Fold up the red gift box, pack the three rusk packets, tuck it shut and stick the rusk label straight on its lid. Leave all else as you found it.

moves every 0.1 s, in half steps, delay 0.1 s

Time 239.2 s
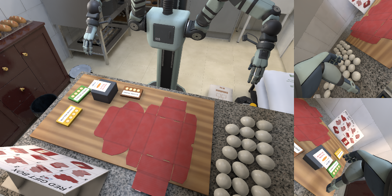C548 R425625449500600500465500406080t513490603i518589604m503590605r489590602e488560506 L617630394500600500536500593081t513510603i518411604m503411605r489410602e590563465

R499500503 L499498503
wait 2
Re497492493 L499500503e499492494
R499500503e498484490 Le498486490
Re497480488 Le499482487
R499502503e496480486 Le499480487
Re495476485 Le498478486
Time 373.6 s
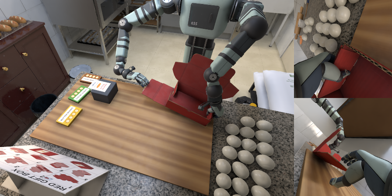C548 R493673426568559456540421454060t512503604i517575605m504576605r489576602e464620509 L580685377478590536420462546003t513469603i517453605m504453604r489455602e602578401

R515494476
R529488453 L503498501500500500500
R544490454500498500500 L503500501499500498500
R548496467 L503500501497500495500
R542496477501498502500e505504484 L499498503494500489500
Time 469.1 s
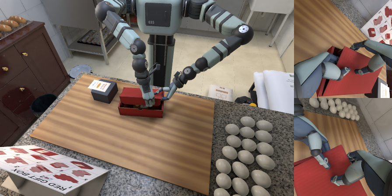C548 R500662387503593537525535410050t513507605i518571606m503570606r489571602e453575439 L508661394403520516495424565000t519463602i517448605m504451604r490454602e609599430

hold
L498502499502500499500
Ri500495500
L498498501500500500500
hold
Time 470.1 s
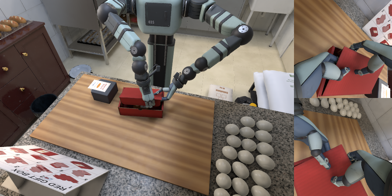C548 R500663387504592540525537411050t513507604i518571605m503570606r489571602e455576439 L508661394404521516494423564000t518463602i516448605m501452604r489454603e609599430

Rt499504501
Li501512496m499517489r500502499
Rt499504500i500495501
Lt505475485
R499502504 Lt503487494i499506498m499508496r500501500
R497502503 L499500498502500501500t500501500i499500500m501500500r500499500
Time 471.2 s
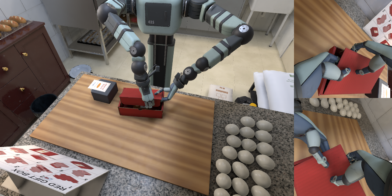C548 R499663386504592540525537411051t514506605i518569606m503570606r489571602e454576439 L510661394404521516494422563005t519465602i517446605m506449605r490452603e609599430

R498508501504500499500i500497500 L575490494t497511502i500492500m500492500r500492499
R498514499t497507500 L591484498t495511502i501492499m499492500r500490499
R496516495502500499500t497507500 L596476502t495509502i501497500m498497501r500494500
R495506491490500501500t497508500 L585472507t496505501i501501501m498501501
R492492488470500504500i500496500 L567472510i500504500
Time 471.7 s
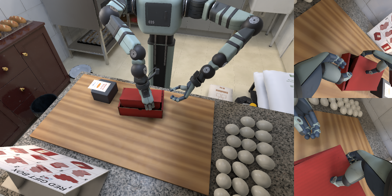C548 R499665385504591541525539411052t514506604i518571605m503570606r489571602e456578438 L532657393404521516494422563025t515477604i518438605m505440605r490442602e622594440

R491482484457500504500t496510500 L538478510i500504500
R492480486455500502500 L512490505t499501500r500501500
R492492488465500501500i499495499 L501498502
R491508490478500502500t499509499i499494499
R490518494486500502500t500508499
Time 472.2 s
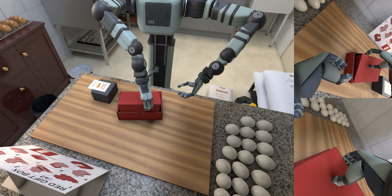C548 R497663380501600510524509403048t511509605i518569605m503570606r489571602e449574440 L539654394404521517494422563024t513479605i518442605m504442606r490442602e628592447

R491522496488500501500t500506499i500498500
R489522499487500499500t501503500
R489520499485498500500t500501500i500500501
R489518499488498501500t500499500i500502500
R494516500488500501500t500498500i500503500
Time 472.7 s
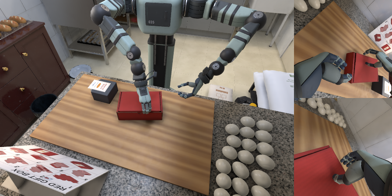C548 R495668378500600498525498403042t512514604i517567605m503570606r489571602e446578440 L539654394404521517494422563024t513479605i518442605m504442606r490442602e628592447

R496514501t500497501
R499512502t500496500i500502500
Rt500496501
R497514505500500500500
Rt501495501
L498500501
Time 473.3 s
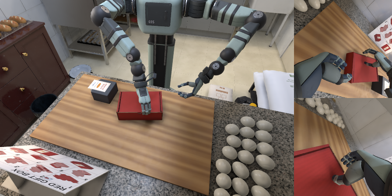C548 R495669377500600493524494403046t512511604i517570605m503570606r489571602e446579440 L539654394404521517494422563024t513479605i518442605m504442606r490442602e628592447

Rt501494500
hold
Rt501493500
L498500499
Rt501493500
Rt501492500
L497498503
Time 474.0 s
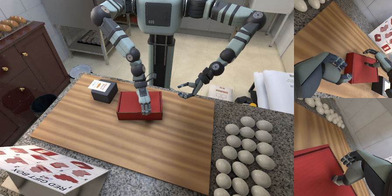C548 R495669377500600493524494403047t512510604i517570605m503570606r489571602e446579440 L539654393404521517494422563024t513479605i518442605m504442606r490442602e628592447

Rt501491501
hold
L501498502 B500499501
R499514511t501491500 B501497503
R500516515500500500500 L501498502500502500500 B503495504
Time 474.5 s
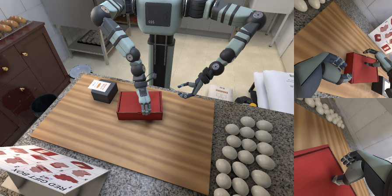C548 R495669377500600493524494403048t512509605i517570605m503570606r489571602e446579440 L539654394404521516494422563024t513479605i518442605m504442606r490442602e628592447

R500516516500502500500 L501498504 B504493505
R498516517500504500500t502490499e499514498 L503500503500504500500 B504492507
R501516518e498516499 L503500505 B504490509
R503516520500502500500 L505498505500504500500 B505489510
R503514522500504500500 L505498505500504500500 B506488511
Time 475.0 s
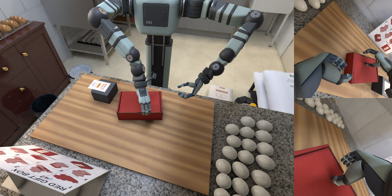C548 R495669377500600493524493403048t513509604i517570605m503570606r489571602e443580437 L539654394403520516494422563024t513479605i518442605m504442606r490442602e626592449

R503514522500504500500t501489500 L505498505500506500500 B507487512
R503514522500504502500 L507500504500506500500 B507486512
R503514522500504502500 L507498505500504500500 B507486512
R505514523500504500500t501488500 L508498507500504500500 B507486513
R505514524500504500500 L506498507500506500500 B507486513
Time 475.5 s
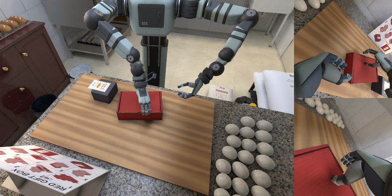C548 R495669377500600493524493403048t513509605i517570605m503570606r489571602e440579430 L539654394403520516494422563024t513479605i518442605m504442606r490442602e621591453

R502514522500504500500t500488499 L505500507500506500500 B507486512
R502516522500504500500 L505498505500504500500 B506487511
R502516522500504502500 L505498505500504500500 B506488511
R502514522500504502500t500488499 L505498505 B505489510
R503514518 L505500503500504500500 B505490508
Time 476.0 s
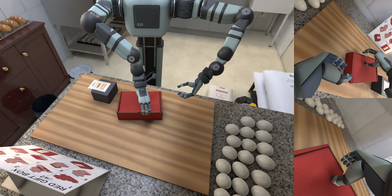C548 R495669377499600493524493403048t513509604i517570605m503570606r489571602e438579426 L539654394403520516494422563024t513479605i518442605m504442606r490442602e617591456

R500514516500502500500 L503498504 B504492507
R500514516t499487500 L501498504 B503494506
L501498504 B502496504
Rt499489499 L500498502500502500500
hold
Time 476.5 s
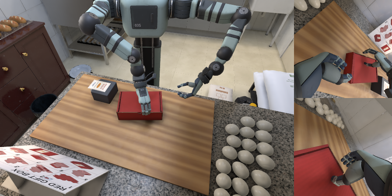C548 R495669377500600493525493403049t513509604i517570605m503570606r489571602e438579422 L539654394403520516494422562024t513479605i518442605m504442606r490442602e615591458

hold
R495514511 L498498502
Rt500490500
Rt500491500
Rt501492500
hold
Rt501492500
Rt501493500
hold
R498488502500500500500t501494500 L502496498492508497500t500497500i500502500m500503500r500503500
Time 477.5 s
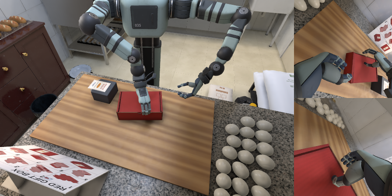C548 R495670377500600493525493403048t513510603i517570605m503570606r489571602e437579422 L539654394403520517495422562024t513479605i518442605m504442606r490442602e615591457

R498458502502500500500 L506492487472526490500t500495500i500504500m500506500r500505500
R496438499500496500500t500499500 L511488478455542484500
R488442502500482498500t499503501 L511488478449548483500t500495500i500504500m500506499r500505500
R476454501501468496500 L511488478449548483500t500496500i500504500m500506499r500505500
R454462500501460494500 L509488477449550483500t500496500i500504500m500505500r500505500
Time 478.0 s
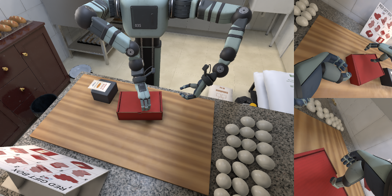C548 R494660377500600494530494405052t513505603i517570605m503570606r489571602e433572424 L542653390413536533507443582014t513474605i518446605m504448606r490447602e612588453

R433466499501454492500e391490533 L507486477449550483500t500495500i500504500m500504500r500505500
R409468498501452492500e381500544 L507488479449548483500t500495500i500504500m500504500r500505500
R384472495501454492500 L510488481449548483500t500495500i500504500m500505500r500505500
R364476496501454492500 L510486481449550483500t500495500i500505500r500505500
R346480494501452492500 L510488481449550483500t500495500i500505500r500503500
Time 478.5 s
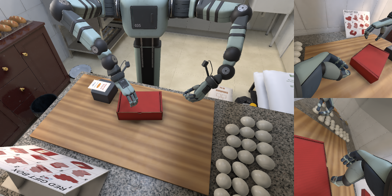C548 R474651376509600497566492425050t513507604i517570605m503570606r489571602e405569434 L545651384440568543542481589001t513468605i518452605m504455605r490455602e608583446

R326484493501452494500 L510490481449550483500i500505500
R320490494499456494500 L510490483449550483500t500492497i500504498m500503499
R336494496499462494500 L508488483449550483500t501484493i499509496m500505497
R375496499501472496500 L510490485449550483500t501488495i499506497m500504498
R437496500502484498500 L512492484449548483500t501493498i499504499m500502499
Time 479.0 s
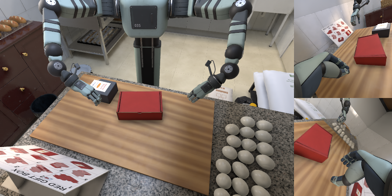C548 R426647375516599502590486460050t513508604i517570605m503570606r489571602e389572446 L549648377473594522581510558000t512462604i518456605m504459605r490458602e602575441

L513494488458540485500t501497499i500503499m500501500
L507496495477524493500t500497499i500503499
Lt500497499
L500498502
hold
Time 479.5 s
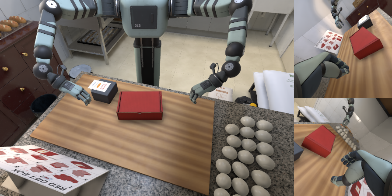C548 R421647375517599503592485464050t513508604i517570605m503570606r489571602e390573445 L551648374484599503593515533000t512463604i518456606m503458605r490458602e600572440

hold
Li500502499
L501498504
hold
L501500504
Li499503499
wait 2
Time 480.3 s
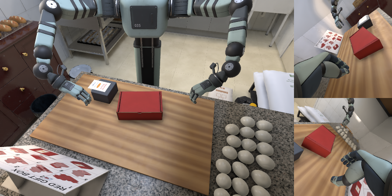C548 R422647375517599503592486464050t513508604i517570605m503570606r489571602e390573445 L551648374484599503593514534000t512463604i518455605m503458605r490458602e601572440

B502507501
B507520504
L506500501 B511535507
B514545509
B515548510
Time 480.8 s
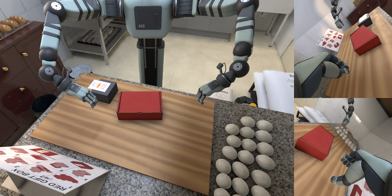C548 R432647370517598503592485465050t513508604i517570605m503570606r489571602e398573441 L562647371484599503593514535000t512463604i518455605m503458605r490458602e609572438

B514543509
B510531507
R485500508 B505516503
hold
hold
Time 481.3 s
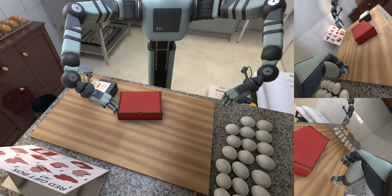C548 R455647362516599504593486467050t513508604i517570605m503570606r489571602e419573432 L584648366483599503592515537000t512463604i518455605m503458605r490458602e630572435

hold
hold
R510498499500500502500
hold
hold
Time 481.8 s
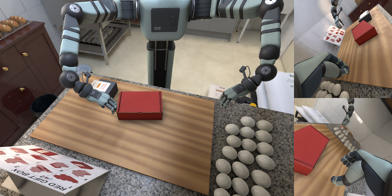C548 R454647362516599504593486467050t513508604i517570605m503570606r489571602e419573432 L583648366483599503592514537000t512463604i518455605m503458605r490458602e630572435

hold
hold
R480500524518526496500
R462500546533552491500
R453500559539562488500
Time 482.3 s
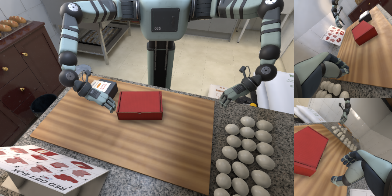C548 R451647366519598510588488454050t513508604i517570605m503570606r489571602e417573433 L583648366483599503592514537000t512463604i518455605m503458605r490458602e630572435

R453502559539562488500
R453506557541562490500
R455506556541560490500
R455506556539560490500
R453508559539562490500
